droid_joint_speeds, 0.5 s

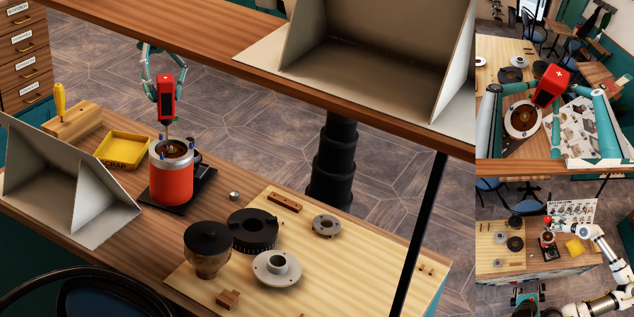R joints 83 86 -81 107 -58 40 -128, 580 -264 1172, 59 61 -53, 70 -71 -3, 30, tips 0 -40 198, 9 8 195, -8 8 196. Torso joints 405. Base. Camera 1653 625 1991, -70 -42 -58, -55 83 6

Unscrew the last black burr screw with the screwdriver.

[-0.04, 0.00, -0.02, 0.00, 0.02, -0.05, -0.05, 0.85, 0.000, 0.000, 0.000, 0.000, 0.000, 0.000, 0.000, 0.000, 0.000, 0.000, 0.000, 0.000, 0.000]
